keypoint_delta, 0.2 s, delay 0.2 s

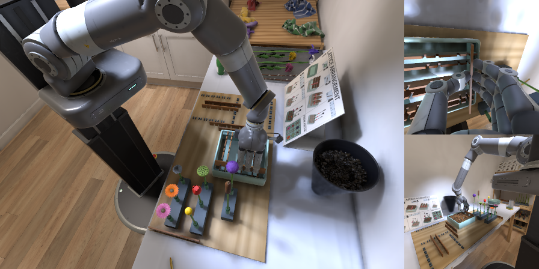R 111 726 371, -9 93 -35, -25 -36 -90, 0, tips 0 -13 175, 30 10 178, 0 10 178, -30 11 178. Base. Camera 835, -8 80 59, 100 10 0

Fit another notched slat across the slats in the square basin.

R501510502498498496501502504t500509496i500495498m500495498r500496498 B500500500
